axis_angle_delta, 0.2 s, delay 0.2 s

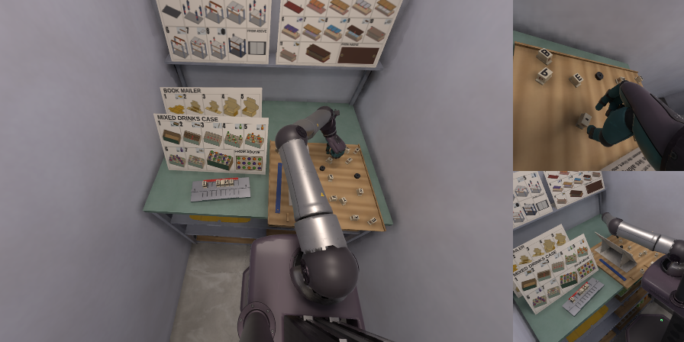R 622 -210 76, 0 0 -100, -60 -80 0, 19, tips 15 23 124, 15 70 125, 6 44 74, -10 40 66, -21 39 60. Base. Head 3 57. Camera 14 157 842, 54 3 -84, 5 -100 0

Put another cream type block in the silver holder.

position: 0.2 -0.1 -2.1; rotation: -0.04 -0.03 -1.00 1.0; gripper: 1.9; thumb: 0.0 0.1 0.1; index: 0.0 0.0 0.0; middle: 0.0 0.0 0.0; little: 0.0 0.0 0.0
base: 0.0 0.0 0.0
